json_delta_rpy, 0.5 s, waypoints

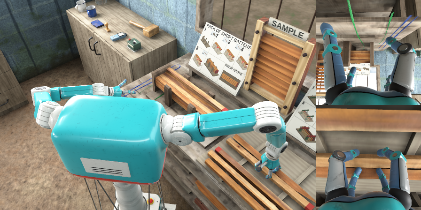R 122 -684 856, 1 -1 -100, 100 5 1, 60, tips 0 -36 123, 35 0 123, 0 38 124, -34 0 124. L 496 95 933, 56 -53 -64, 16 82 -54, 100, tips 0 57 123, 90 0 114, 0 -57 123, -90 0 114. Base. Camera -686 -356 2093, 69 16 -71, 16 -98 -6

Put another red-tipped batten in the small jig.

{"right": {"position": {"x": 2.2, "y": -2.0, "z": 10.5}, "rotation": {"roll": 0.4, "pitch": 0.2, "yaw": -0.9}, "grip": 0.45, "index": {"index_x": -0.5, "index_y": 0.0, "index_z": -0.5}, "middle": {"middle_x": 0.0, "middle_y": -2.2, "middle_z": -0.7}, "ring": {"ring_x": -4.9, "ring_y": 0.0, "ring_z": 0.3}}, "left": {"position": {"x": 0.4, "y": -0.4, "z": -0.2}, "rotation": {"roll": 0.0, "pitch": -0.8, "yaw": -0.2}, "thumb": {"thumb_x": 0.0, "thumb_y": -0.5, "thumb_z": -0.2}, "index": {"index_x": 4.0, "index_y": 0.0, "index_z": -3.6}, "middle": {"middle_x": 0.0, "middle_y": 0.3, "middle_z": -0.2}, "ring": {"ring_x": -3.7, "ring_y": 0.0, "ring_z": -2.8}}, "base": {"forward": 0.0, "left": -0.2, "turn_left": 0.0}}
